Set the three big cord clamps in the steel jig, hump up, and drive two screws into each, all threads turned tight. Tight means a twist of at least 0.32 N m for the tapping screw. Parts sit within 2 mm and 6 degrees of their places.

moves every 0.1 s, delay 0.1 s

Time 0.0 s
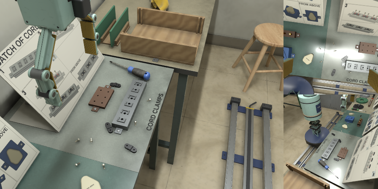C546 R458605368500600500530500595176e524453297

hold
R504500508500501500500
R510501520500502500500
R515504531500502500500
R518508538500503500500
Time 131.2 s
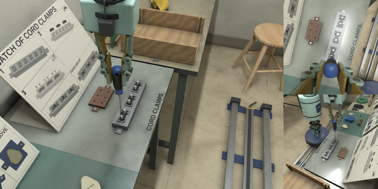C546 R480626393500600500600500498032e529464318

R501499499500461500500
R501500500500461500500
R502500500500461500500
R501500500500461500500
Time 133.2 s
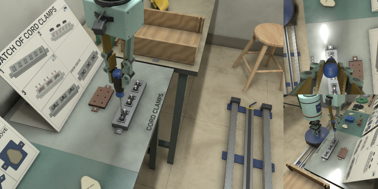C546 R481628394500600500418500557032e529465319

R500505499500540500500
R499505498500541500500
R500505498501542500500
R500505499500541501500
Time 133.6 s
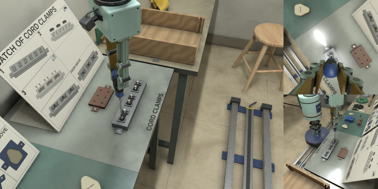C546 R481628393500600500463500593032e529464319

R500505499500541501500
R499505499500542500500
R499505499500542500500
R499505500500541500500
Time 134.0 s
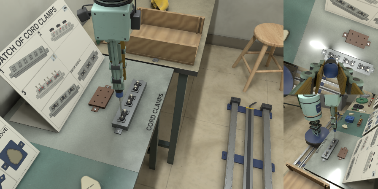C546 R481628393500600501523499597032e528464319

R499505500500541501500
R499505499500541500500
R499505499500541500500
R499505499500542500500
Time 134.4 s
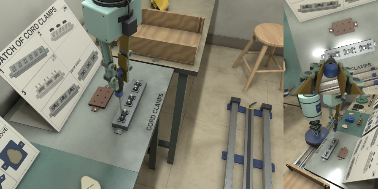C546 R481628393500600500574500567032e528464319

R499505500500542501500
R499505500500541500500
R499505501500541500500
R499505501500541501500
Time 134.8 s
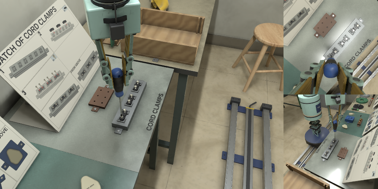C546 R480628393501600501599499512032e528465319

R499505501500541501500
R499505501500541501500
R499505501500542500500
R500505501500542501500
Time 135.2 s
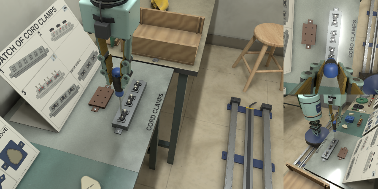C546 R480628393501600500592499460032e527465319

R500505501500541501500
R500505501500541501500
R500505501500541501500
R500505501500541501500
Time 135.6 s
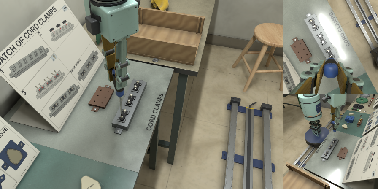C546 R480628394501600500552500415032e527465320

R500505501500542501500
R500505501500542501500
R501505501501541501500
R501505501501541501500
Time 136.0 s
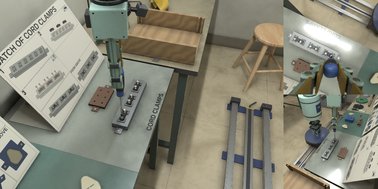C546 R480628394501600500486500401032e528466320

R501505501500542501500
R501505501501535501500
R501505500501519501500
hold
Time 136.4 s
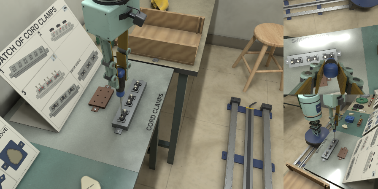C546 R480628395500600500440500420032e528466320

hold
R500499500500496500500
R499494499500488500500
R499493499501476500500
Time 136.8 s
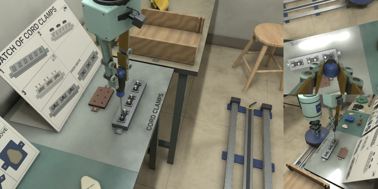C546 R480628395500600500439500421032e528465320

R499496499501465500500
R499500500500460500500
R499500500499459500500
R499500499499460500500
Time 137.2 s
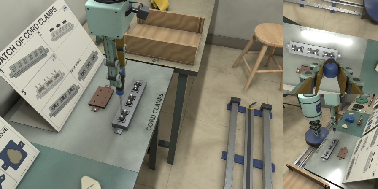C546 R480626394500600501483501401032e528464319

R500500499500460500500
R500500499500460500500
R500500499500460500500
R499500499500460500500
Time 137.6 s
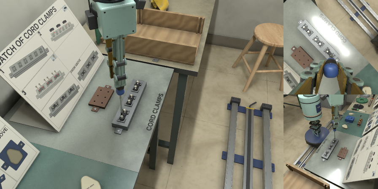C546 R480626394500600500544500410032e528464319

R500499498500459500500
R500499498500459500500
R500500499500460500500
R501500499500460499500
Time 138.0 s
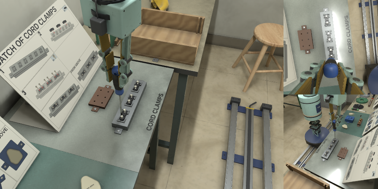C546 R480626393500600500592500460032e528464318

R501500499500460499500
R501500499500460500500
R501500500500461500500
R501499500500461500500
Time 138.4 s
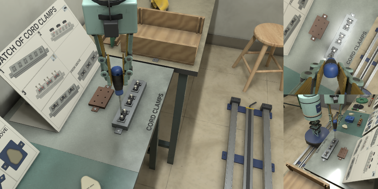C546 R480626393500600500598500520032e528464318

R501499500500461500500
R502500500500461500500
R501500500500461500500
R501500500500461500500
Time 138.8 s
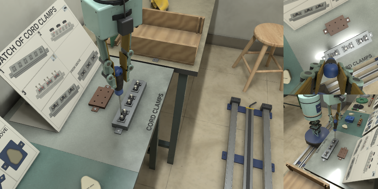C546 R481626393500600500574500567032e529464318

R501500500500461500500
R501500500500461500500
R501499500500461500500
R501499501500461500500
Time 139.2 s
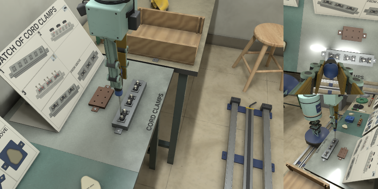C546 R481626393500600500523500597032e529464318

R501500501500461500500
R501501501500461500500
R501501501501461500500
R500502502501461500500
